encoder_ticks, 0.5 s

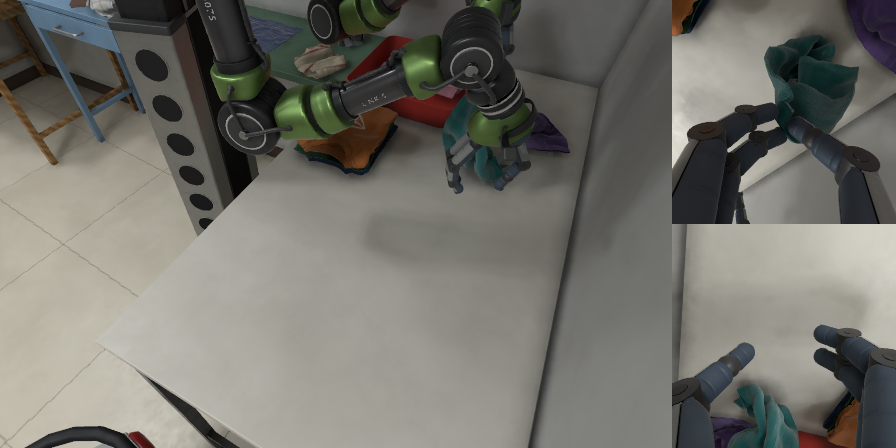R joints 3 0 122 8 -83 170, 502 -229 203, 0 0 -100, -99 -15 0, 52, tips 0 -35 145, 12 34 146, -12 34 147. L joints -34 13 118 -35 -101 -134, 496 15 269, 8 -5 -100, 89 44 5, 3, tips 0 12 146, 12 -14 147, -12 -3 146. Torso joints 709. Base. Camera 364 -755 659, -13 64 -76, 98 20 0
2083,2052,3435,2136,1106,3982,52,0,-35,145,12,34,146,-12,34,147,1659,2193,3392,1649,901,522,3,0,12,146,12,-14,147,-12,-3,146,709,0,0,2048

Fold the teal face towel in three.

2083,2052,3436,2136,1106,3982,53,0,-35,145,12,34,146,-12,34,147,1627,2289,3414,1679,903,344,0,0,1,141,12,-2,143,-12,5,142,709,0,0,2048
